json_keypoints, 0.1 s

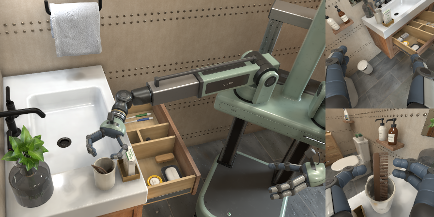R 708 -523 1018, 95 23 -20, 23 -97 0, 48, tips 0 -33 129, 12 32 130, -12 32 130. L 569 0 1083, 25 -84 -48, -94 -11 -31, 126, tips 0 75 145, 12 -74 147, -12 -74 147. Camera 1280 -129 1879, -69 -25 -67, -42 90 10
{"right": {"points": [593.8, -550.0, 1041.9, 700.5, -489.7, 1018.6, 716.2, -556.0, 1018.4], "thumb": [0.0, -33.4, 129.3], "index": [11.5, 31.8, 130.5], "middle": [-11.5, 31.8, 130.2]}, "left": {"points": [538.1, 100.5, 1140.5, 499.7, -8.0, 1060.0, 637.7, 7.9, 1105.2], "thumb": [0.0, 75.2, 145.4], "index": [11.5, -74.1, 146.5], "middle": [-11.5, -74.1, 146.5]}}

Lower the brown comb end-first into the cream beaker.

{"right": {"points": [565.7, -557.8, 1089.8, 667.6, -497.9, 1050.2, 683.7, -563.6, 1050.0], "index": [11.5, 31.9, 130.4], "middle": [-11.5, 32.0, 130.1]}, "left": {"points": [537.8, 100.7, 1140.6, 499.4, -7.9, 1060.1, 637.4, 8.1, 1105.4]}}
